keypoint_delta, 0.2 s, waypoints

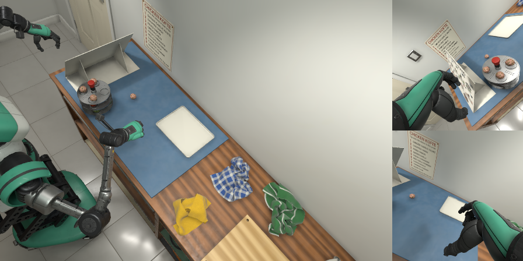R -151 1067 609, -8 96 28, 74 -13 66, 63, tips 15 -7 124, 16 99 125, 6 44 75, -10 40 66, -22 39 60. L -602 1005 1028, 1 100 1, -85 1 -52, 56, tips 15 -11 124, 24 -83 125, 7 -82 125, -10 -40 66, -22 -39 60. Base. Camera 1354, 11 85 51, 99 -13 0

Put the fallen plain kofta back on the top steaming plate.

R504520543501493518478500493t500513500i500486500m500500500r500500500l500500500 L500500501504501502497501497t500500500i500500500m500499500r500500500l500500500 B500500500
